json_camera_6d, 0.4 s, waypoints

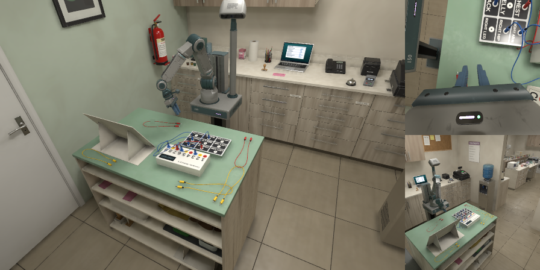R -174 -162 1688, 45 78 44, -23 58 -78, 22. Base. Camera 996, -6 -81 -58
{"arm": {"position": [-0.174, -0.162, 1.688], "rotation": [0.863, -0.249, -0.439, -0.232, 0.576, -0.784], "gripper": 0.022}, "base": [0.000, 0.000, 0.000]}

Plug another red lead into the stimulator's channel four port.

{"arm": {"position": [-0.230, -0.124, 1.826], "rotation": [0.576, -0.561, -0.595, -0.244, 0.576, -0.780], "gripper": 0.022}, "base": [0.000, 0.000, 0.000]}
